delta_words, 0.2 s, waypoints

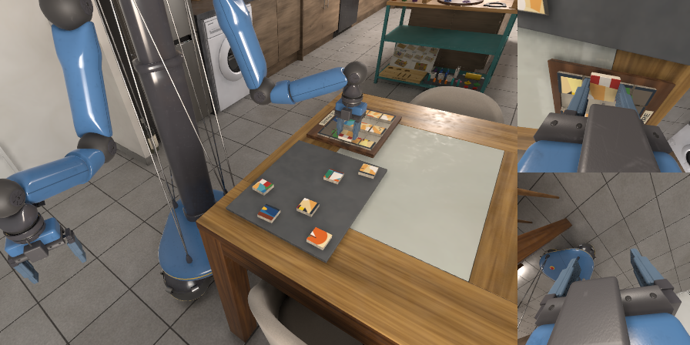R -522 597 421, 0 100 0, -87 0 -49, 94. L 274 633 955, 0 100 0, -81 0 59, 49. Base. Camera 1452, -5 64 77, 100 8 0

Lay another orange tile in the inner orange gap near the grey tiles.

R right 0 L right 38 down 4 away 35 tipaway 0 close 13 B500500500
